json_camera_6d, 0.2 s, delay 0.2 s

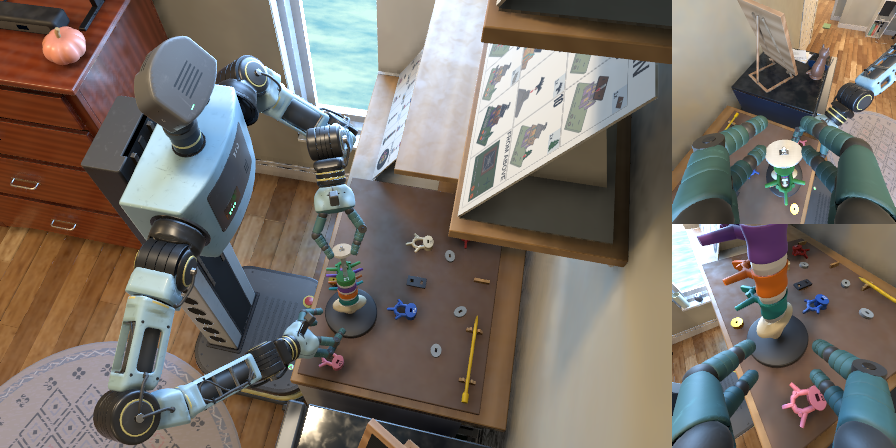R -22 248 1454, 58 -18 79, 72 57 -40, 58, tips 19 -37 131, 19 37 131, -19 37 131, -19 -37 131. L 12 52 1255, 15 98 12, -99 15 1, 33, tips 19 25 131, 19 -25 131, -19 -27 131, -19 27 131. Base. Camera 2257, -8 -50 -87
{"right": {"position": [-0.022, 0.248, 1.454], "rotation": [0.381, -0.801, -0.461, 0.720, 0.570, -0.396], "gripper": 0.058, "thumb": [0.019, -0.037, 0.131], "index": [0.019, 0.037, 0.131], "middle": [-0.019, 0.037, 0.131], "ring": [-0.019, -0.037, 0.131]}, "left": {"position": [0.012, 0.052, 1.255], "rotation": [0.005, 0.120, -0.993, -0.989, 0.149, 0.013], "gripper": 0.033, "thumb": [0.019, 0.025, 0.131], "index": [0.019, -0.025, 0.131], "middle": [-0.019, -0.027, 0.131], "ring": [-0.019, 0.027, 0.131]}, "base": [0.000, 0.000, 0.000]}

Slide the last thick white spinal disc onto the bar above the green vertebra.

{"right": {"position": [-0.022, 0.248, 1.454], "rotation": [0.381, -0.802, -0.460, 0.720, 0.570, -0.396], "gripper": 0.058, "thumb": [0.019, -0.037, 0.131], "index": [0.019, 0.037, 0.131], "middle": [-0.019, 0.037, 0.131], "ring": [-0.019, -0.037, 0.131]}, "left": {"position": [0.013, 0.063, 1.274], "rotation": [0.008, 0.113, -0.994, -0.989, 0.147, 0.009], "gripper": 0.033, "thumb": [0.019, 0.025, 0.131], "index": [0.019, -0.025, 0.131], "middle": [-0.019, 0.011, 0.114], "ring": [-0.019, -0.010, 0.114]}, "base": [0.000, 0.000, 0.000]}
